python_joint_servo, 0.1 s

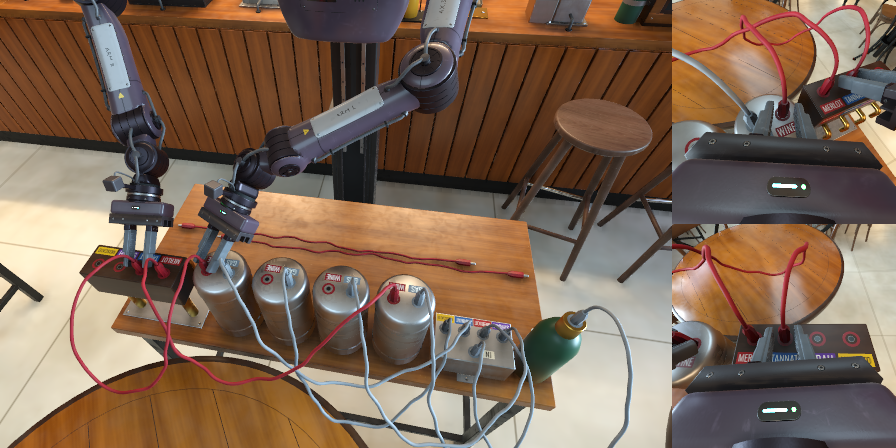R joints 72 63 -115 91 8 -23 95, 624 -335 224, 82 7 -57, 9 -100 0, 28. L joints 65 -2 -104 64 -9 -42 98, 608 -191 232, 73 -37 -58, -45 -89 0, 28. Torso joints 913. Base. Camera 966 160 859, -61 -14 -78, -19 98 -3
right.servo_j([1.251, 1.107, -2.011, 1.593, 0.133, -0.393, 1.653])
right.gripper.move(0.028)
left.servo_j([1.137, -0.032, -1.814, 1.124, -0.165, -0.725, 1.714])
left.gripper.move(0.028)
torso.move(0.913)
base.move(0.000, 0.000, 0.000)

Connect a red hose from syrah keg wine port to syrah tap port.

right.servo_j([1.265, 1.153, -2.010, 1.654, 0.126, -0.408, 1.636])
left.servo_j([1.154, 0.016, -1.810, 1.218, -0.179, -0.767, 1.728])
